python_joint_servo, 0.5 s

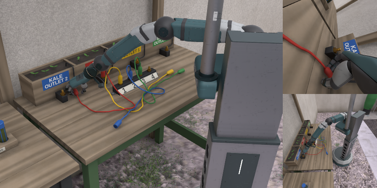R joints -79 82 49 3 -37, 222 760 866, 40 16 -90, -30 95 4, 35, tips 15 22 124, 21 71 125, 4 72 125. Torso joints 767. Base. Camera -1225 361 1783, 85 4 -53, 6 -100 1
arm.servo_j([-1.372, 1.435, 0.849, 0.057, -0.646])
arm.gripper.move(0.035)
arm.move_thumb(0.015, 0.022, 0.124)
arm.move_index(0.021, 0.071, 0.125)
arm.move_middle(0.004, 0.072, 0.125)
torso.move(0.767)
base.move(0.000, 0.000, 0.000)

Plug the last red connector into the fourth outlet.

arm.servo_j([-1.372, 1.440, 0.840, 0.062, -0.646])
arm.gripper.move(0.026)
arm.move_thumb(0.015, 0.026, 0.124)
arm.move_index(0.021, 0.067, 0.125)
arm.move_middle(0.004, 0.067, 0.125)
